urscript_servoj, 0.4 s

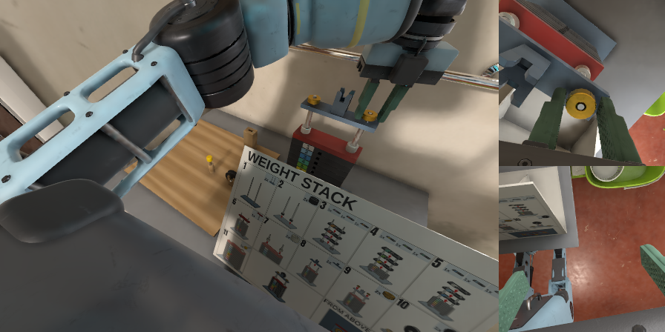R joints 149 68 -77 130 -47 113 -107, 280 -292 368, 0 0 -100, 0 -100 0, 110. L joints 131 -5 -85 47 99 -104 -113, 571 -30 308, 1 2 -100, 23 -97 -1, 32. Torso joints 428. Base. Head 27 48. Camera 173 35 515, 60 30 -74, 45 -89 0
servoj([2.6012, 1.1783, -1.3364, 2.2658, -0.8265, 1.9799, -1.8615]) # right
rq_move(0) # right
servoj([2.2866, -0.0942, -1.4792, 0.8169, 1.7275, -1.8206, -1.9707]) # left
rq_move(181) # left
set_torso([0.428])
set_base([0.000, 0.000, 0.0000])
set_head([0.4710, 0.8383])

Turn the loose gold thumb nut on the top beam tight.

servoj([2.6054, 1.1760, -1.3336, 2.2631, -0.8229, 1.9824, -1.8594]) # right
servoj([2.3114, -0.0967, -1.5263, 0.8089, 1.7770, -1.8032, -1.0612]) # left
set_torso([0.426])
set_base([0.000, 0.000, -0.0005])
set_head([0.4702, 0.8372])
